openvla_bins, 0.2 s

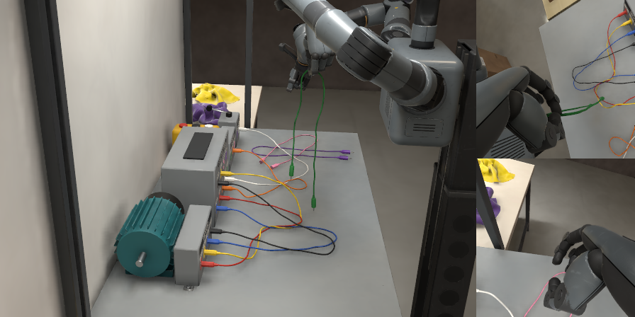R 196 -250 2187, -38 85 36, 39 -20 90, 10, tips 17 28 108, 26 64 109, 6 44 75, -13 40 67. L 198 -232 1548, -1 64 77, -26 -74 62, 0, tips 18 -38 107, 24 -49 109, 6 -45 63, -14 -43 56. Base. Camera 847, 1 -92 -40

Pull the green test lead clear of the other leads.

128 128 128 128 128 128 26 128 128 128 128 128 128 128 128 128 128 128 128 128 128 128 128 128 128 0 128 128 128 128 128 128 128 128 128 128 128 128 128 128 128
